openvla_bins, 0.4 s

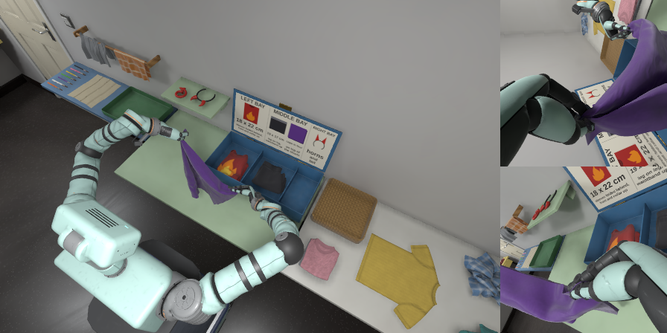R -71 99 1169, -98 -11 18, 21 -51 83, 0, tips 12 38 105, 18 40 105, 3 37 105. L -266 -124 1070, 26 -11 96, -92 -33 21, 0, tips 10 -39 102, 18 -43 105, 2 -43 104. Base. Camera 1385, 1 -56 -83

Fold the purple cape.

129 128 127 130 129 127 0 128 128 128 128 128 128 128 128 128 128 127 128 127 126 125 0 128 128 128 128 128 128 128 128 128 128 128 128
